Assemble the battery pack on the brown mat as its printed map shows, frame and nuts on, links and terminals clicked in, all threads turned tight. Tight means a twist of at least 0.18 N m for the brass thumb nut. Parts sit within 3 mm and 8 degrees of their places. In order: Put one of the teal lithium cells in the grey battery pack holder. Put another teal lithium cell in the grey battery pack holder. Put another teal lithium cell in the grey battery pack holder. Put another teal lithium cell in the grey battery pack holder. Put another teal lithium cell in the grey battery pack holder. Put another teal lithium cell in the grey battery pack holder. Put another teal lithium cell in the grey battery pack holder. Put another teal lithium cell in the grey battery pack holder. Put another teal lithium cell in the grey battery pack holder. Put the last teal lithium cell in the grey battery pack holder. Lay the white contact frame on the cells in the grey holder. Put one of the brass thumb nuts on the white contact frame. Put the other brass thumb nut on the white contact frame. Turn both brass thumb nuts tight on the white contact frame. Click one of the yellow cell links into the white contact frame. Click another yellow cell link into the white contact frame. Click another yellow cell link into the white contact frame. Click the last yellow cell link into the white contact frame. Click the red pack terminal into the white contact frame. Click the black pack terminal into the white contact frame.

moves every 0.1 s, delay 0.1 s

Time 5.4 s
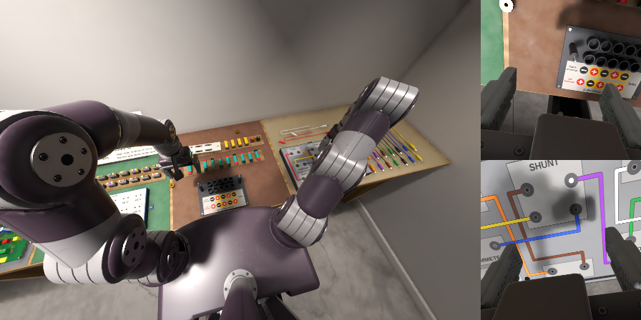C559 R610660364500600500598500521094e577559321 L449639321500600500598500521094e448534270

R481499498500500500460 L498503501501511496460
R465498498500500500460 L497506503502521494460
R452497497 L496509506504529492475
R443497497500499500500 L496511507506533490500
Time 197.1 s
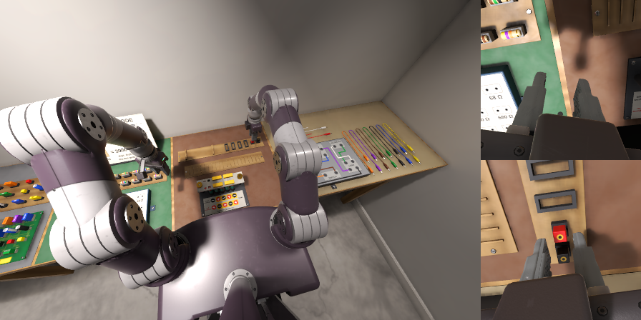C559 R519677395500600500473500596028e528578340 L417659332500600500599500488033e433548290

R500505499500502500500
R500509498500503500500
R501512498
R501513498500501500500
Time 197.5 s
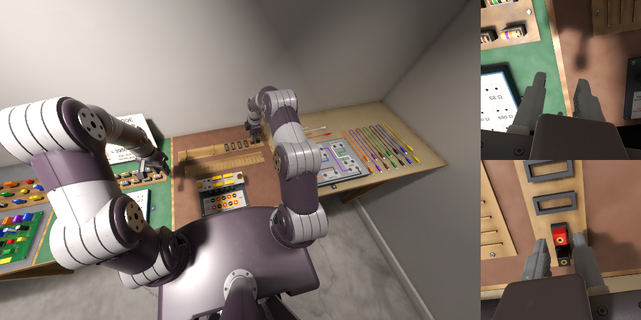C559 R519680395500600500475500597028e528580341 L417659332500600500599500488033e433548290

R500511499
R500509499
R500505499
hold
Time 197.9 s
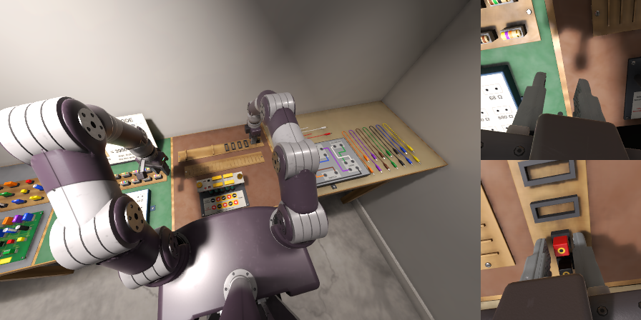C559 R519684395500600500476500597028e528583342 L417659332500600500599500488033e433548290

hold
hold
R500500499500500500472
hold
hold
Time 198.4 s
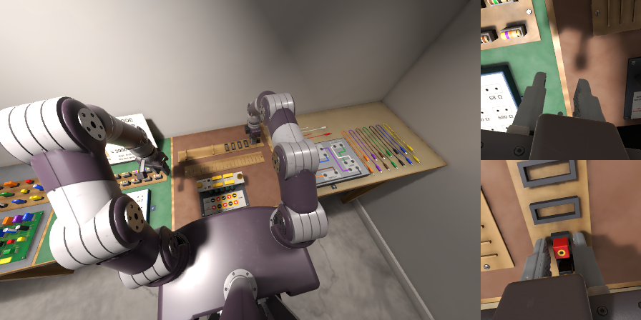C559 R519685395500600500476500597015e528583342 L417659332500600500599500488033e433548290

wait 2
R500498499
R500495499
R499491497
R493485488
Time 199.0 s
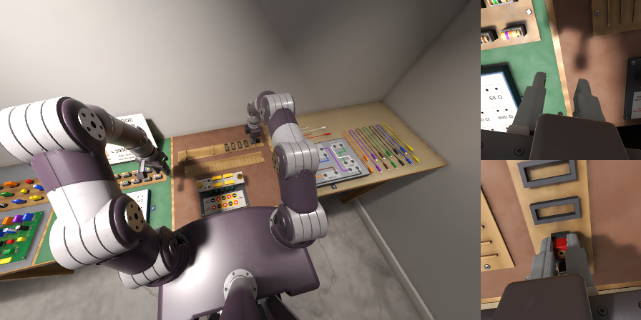C559 R518684395500600500476500597015e528582342 L417659332500600500599500488033e433548290

R486480477
R477477464
R470477454
R467478449
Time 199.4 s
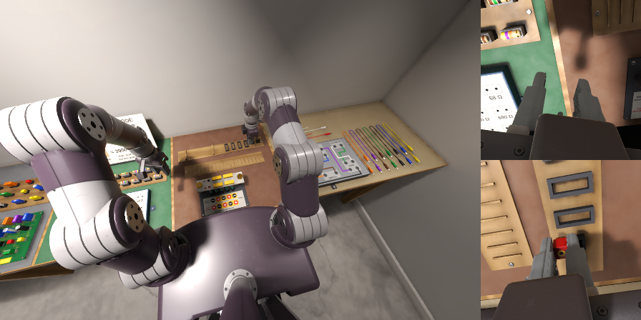C559 R511676384500600501476499597015e523569333 L417659331500600500599500488033e433548290

R466479448
R466480448499501500500
R466479447
R466480447
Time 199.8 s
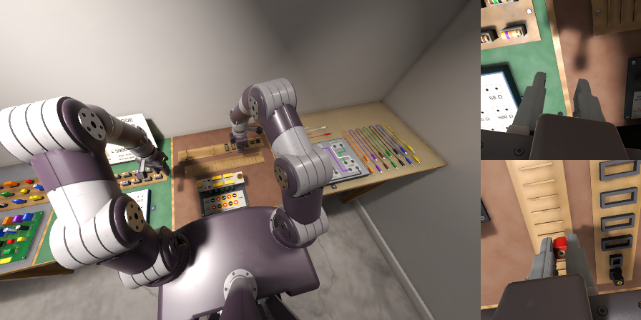C559 R497668363501600501477499597015e516557319 L417659332500600500599500488033e433548290

R466481447
R465486446
R465490446
R465495446
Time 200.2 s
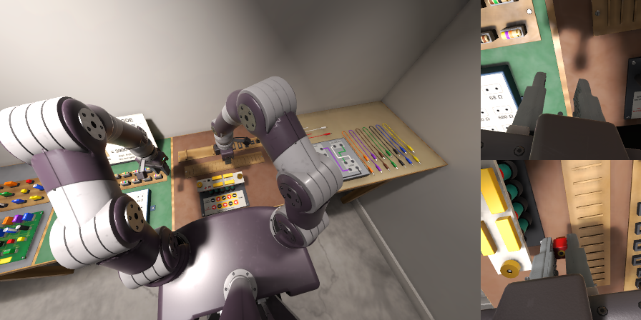C559 R482661342501600501477499597015e511551305 L417659332500600500599500488033e433548291

R466499447
R470505453499501501500
R476509463
R486511477
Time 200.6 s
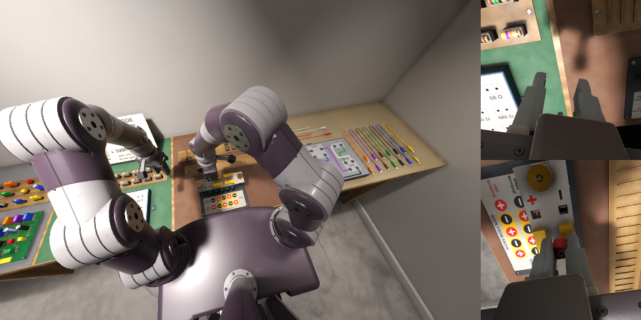C559 R469661322500600501477499597015e504551296 L417659332500600500599500488033e433548291

R495509489
R499505497
hold
hold
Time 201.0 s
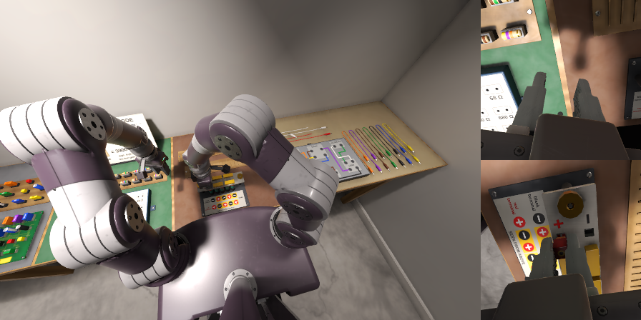C559 R466665318500600500478500597015e502552296 L417659332500600500599500488033e433548291

hold
R501500499
R501501499
R501502499
R501502499
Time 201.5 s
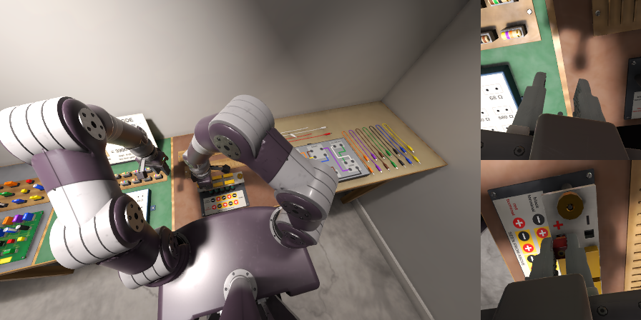C559 R466665318500600500478500597015e502553296 L417659332500600500599500488033e433548291

R501503499
R501504499
R501504499
R501503499
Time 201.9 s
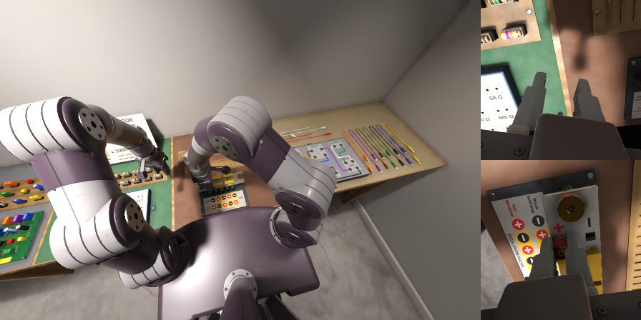C559 R466667318500600500478500597015e501554297 L417659332500600500599500488033e433548291

R501502499
hold
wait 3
R501502499
R501505499
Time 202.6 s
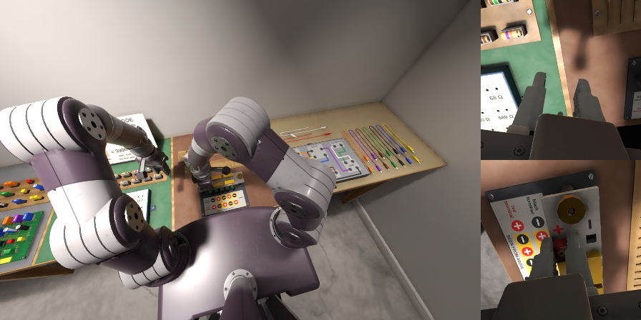C559 R466668318500600500478500597015e500554297 L417659332500600500599500488033e433548291

R501507499
R501510499
hold
hold
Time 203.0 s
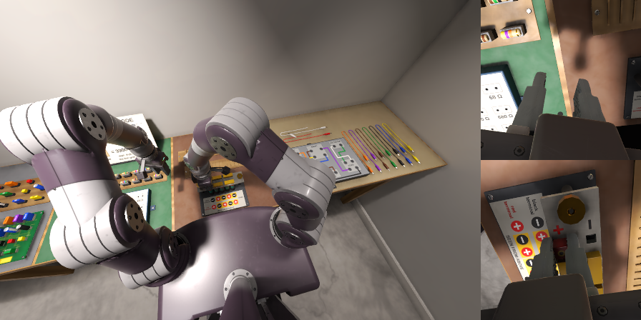C559 R466668319500600500478500597015e500554298 L417659332500600500599500488033e433548291

hold
R501503499
R501499499
R501498499
R501497499
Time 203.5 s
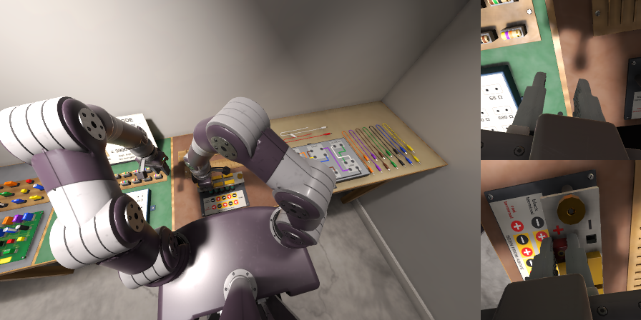C559 R466668318500600500478500597015e501554297 L417659332500600500599500488033e433548291

hold
hold
R501498499500500500513
R501499499
hold
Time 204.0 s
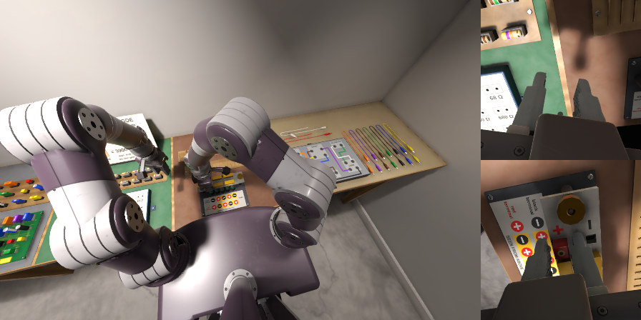C559 R466668318500600500478500597028e501554297 L417659332500600500599500488033e433548291

R501500499
R501498499
R502495500
R505489503
R509485509
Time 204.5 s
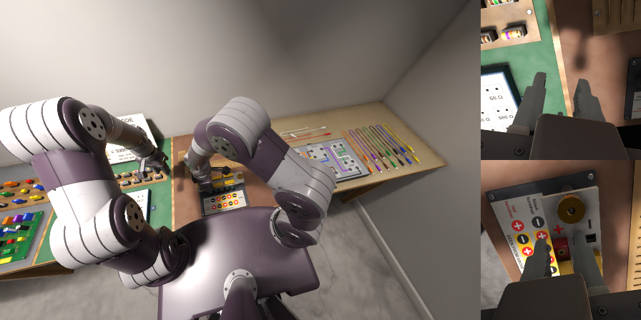C559 R467667318500600500478500597028e502553297 L417659332500600500599500488033e433548291

R518486522
R527491534
R533495543
R536499546
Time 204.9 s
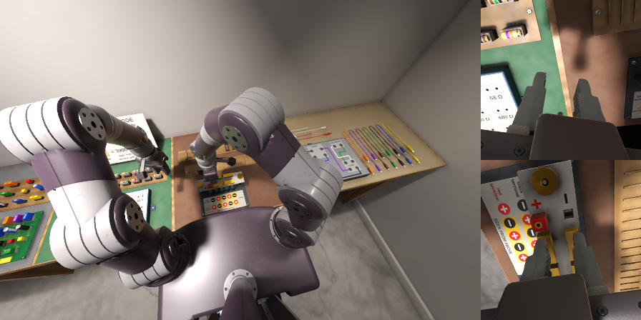C559 R474662329499600500478500597028e509551302 L417659332500600500599500488033e433548291

R538501547
R539503548501501499500
R538506548
R537508548
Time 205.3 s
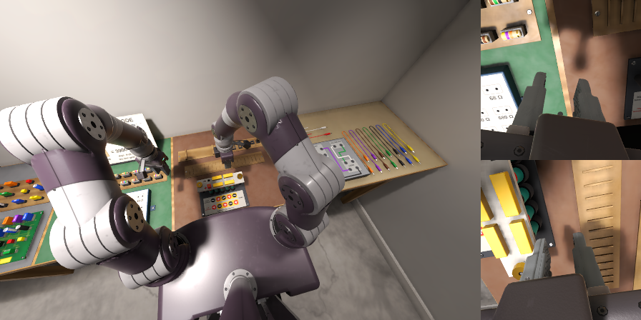C559 R490663349500600499478501598028e516553313 L417659332500600500599500488033e433548291

R538510548501501500500
R538512548
R538512548
R538511548
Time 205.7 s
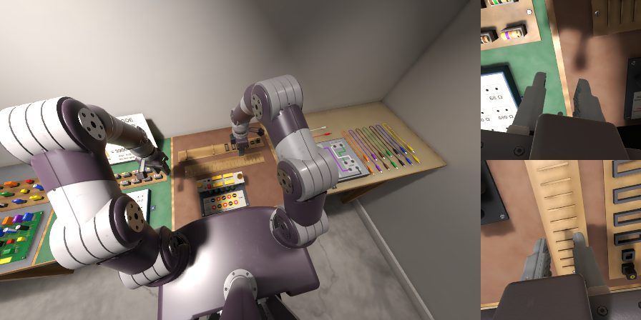C559 R505667368499600499479501598028e523561325 L417659332500600500599500488033e433548290

R537511547
R536512546
R532514541
R528514535
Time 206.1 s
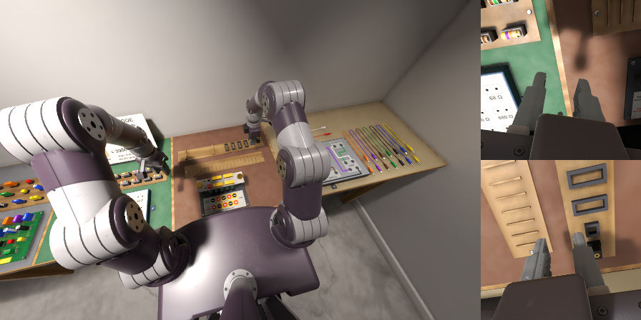C559 R519672387499600499479501598028e530572337 L417659332500600500599500488033e433548290

R520512525
R512508514
R505504506
hold
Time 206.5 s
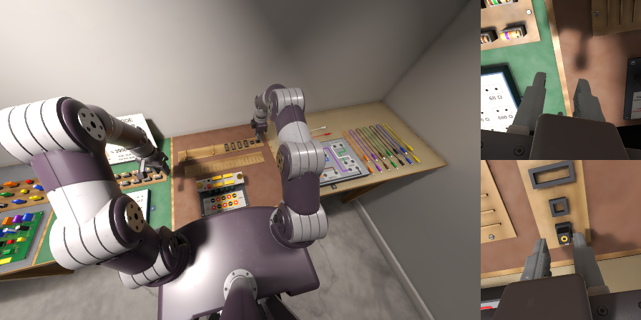C559 R527677396500600499479501598028e533578341 L417659331500600500599500488033e433548290

hold
hold
hold
R500502499500501500500
R500505499
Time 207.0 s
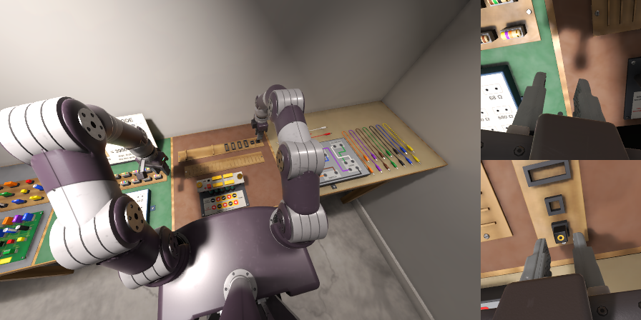C559 R527677397500600500479500598028e533579341 L417659332500600500599500488033e433548290

R500509499
R500511499500501500500
R500512499
R500511499
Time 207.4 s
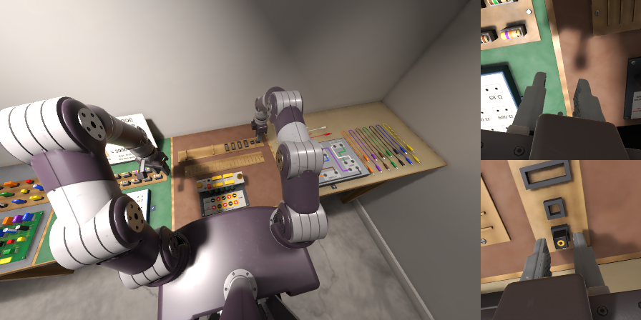C559 R527681397500600500481500598028e533582343 L417659332500600500599500488033e433548290

R501508499
R501505499501500500500
hold
hold
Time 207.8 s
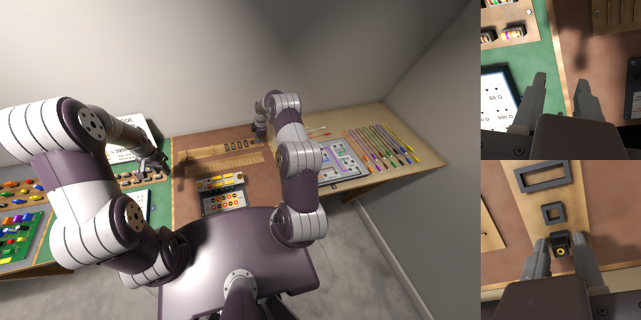C559 R527685397500600500481500598028e533583343 L417659332500600500599500488033e433548290

hold
R500499499500500500472
hold
hold
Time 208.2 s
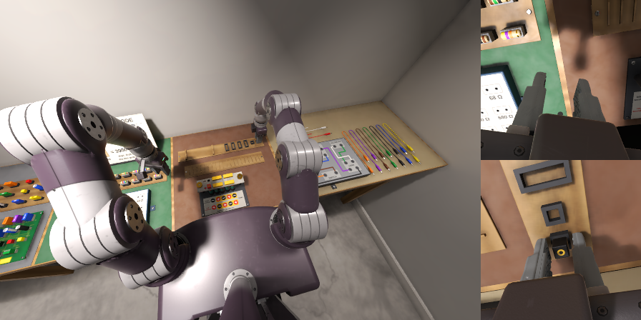C559 R527685397500600500481500598015e533583343 L417659332500600500599500488033e433548290

hold
hold
hold
R500497499
R499494498
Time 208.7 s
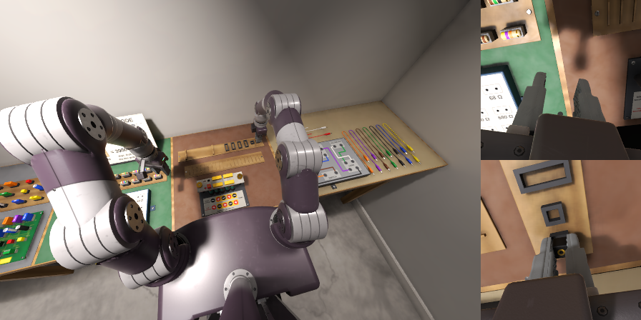C559 R527685397500600500481500598015e533583343 L417659332500600500599500488033e433548290

R495488494
R489483487
R478480474
R470481465500499500500
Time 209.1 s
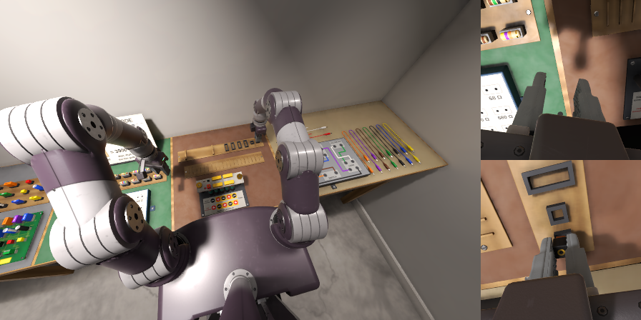C559 R524680393500600501481499598015e530576339 L417659331500600500599500488033e433548290

R464482458
R462482456499499500500
R462483456
R463483456
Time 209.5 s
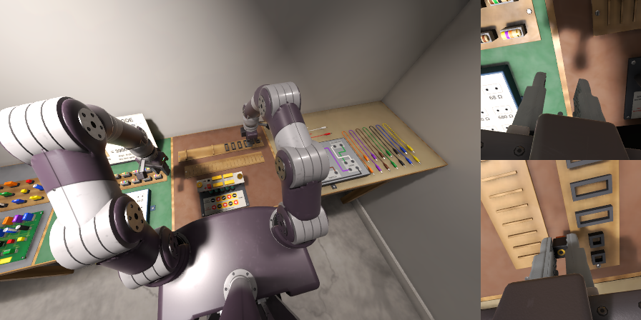C559 R509673377500600501480499598015e522565328 L417659332500600500599500488033e433548290

R462483455499499501500
R462483455
R462483455499499500500
R462483455499499500500
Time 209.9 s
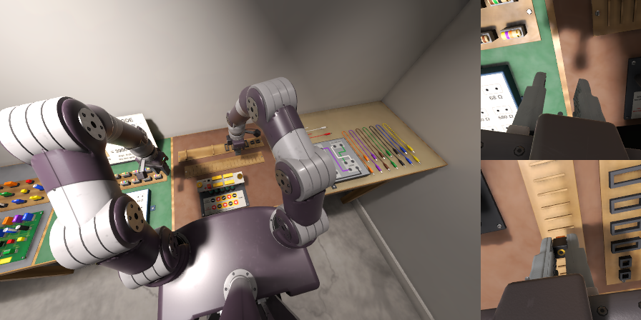C559 R493666359500600501479499598015e515556316 L417659332500600500599500488033e433548290

R462485455
R462488455
R462493455499499500500
R462498456
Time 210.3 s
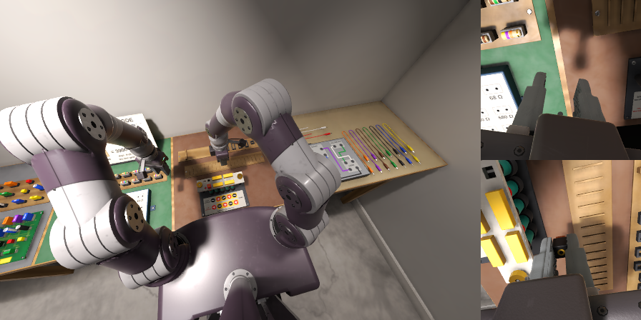C559 R478661341500600501478499598015e508552305 L417659332500600500599500488033e433548291

R467504461
R475509470
R486511483
R494509492
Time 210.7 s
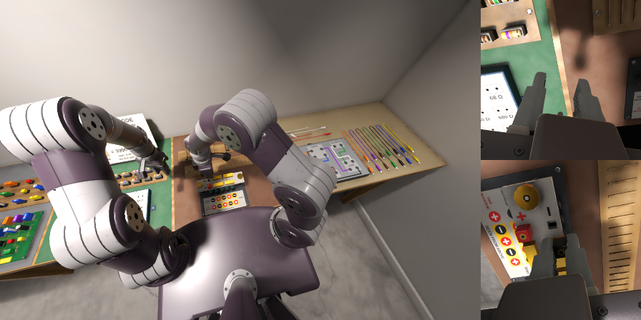C559 R465663327501600500478500597015e502554300 L417659332500600500599500488033e433548291

hold
R501501499
hold
hold
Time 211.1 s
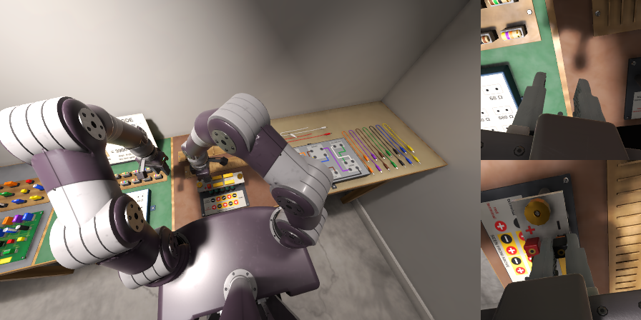C559 R464665326500600500478500597015e501555300 L417659332500600500599500488033e433548291

hold
R501500499
R501501500
R501502500
R501503500
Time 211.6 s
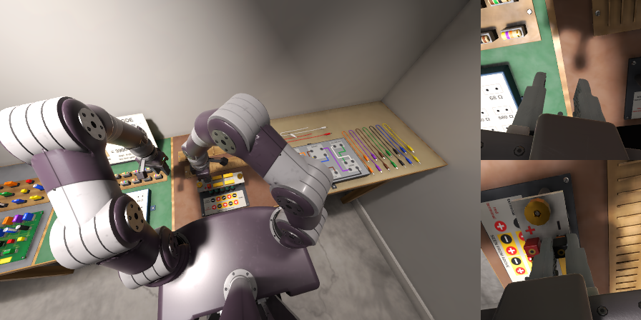C559 R464665326500600500478500597015e501555301 L417659332500600500599500488033e433548291

R501504499
R501504499
R501506499
R501499499
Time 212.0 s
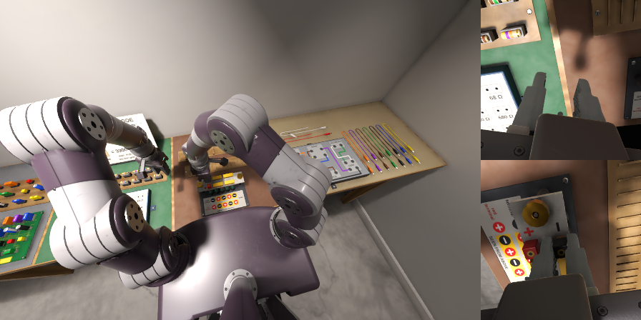C559 R464666327500600500478500597015e500556301 L417659332500600500599500488033e433548291

hold
hold
hold
R501499499
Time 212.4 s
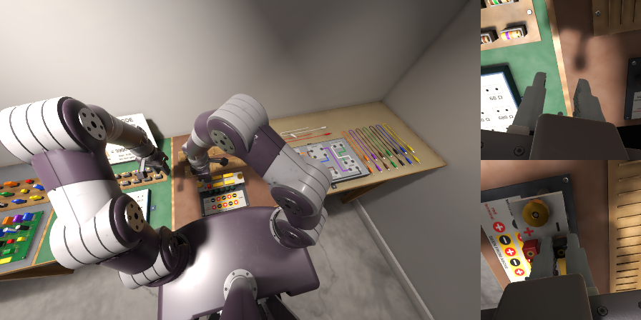C559 R464666326501600500478500597015e500555301 L417659332500600500599500488033e433548291

hold
hold
R501498499
R501497499
hold
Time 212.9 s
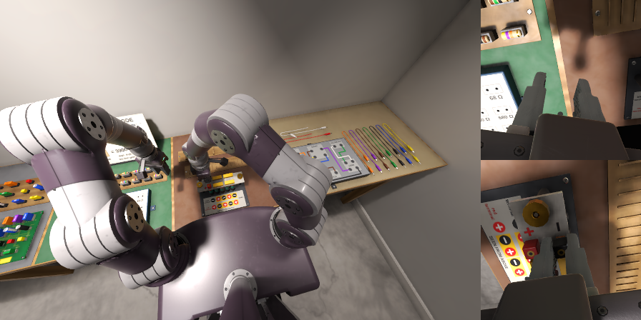C559 R464666326500600500478500597015e501555300 L417659332500600500599500488033e433548291

R502499499
R502501499
R502503500
R501504500
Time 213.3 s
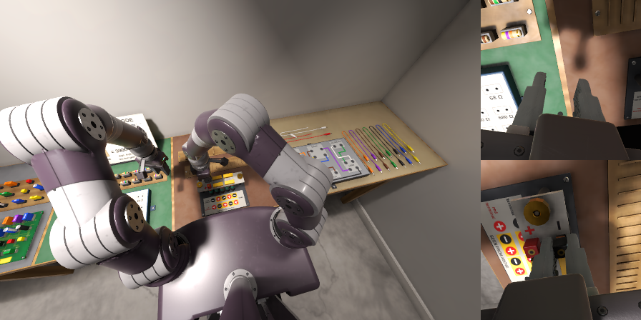C559 R465666326500600500478500597015e500555301 L417659332500600500599500488033e433548291

R501504499
R501503499
R501502499
R501501499
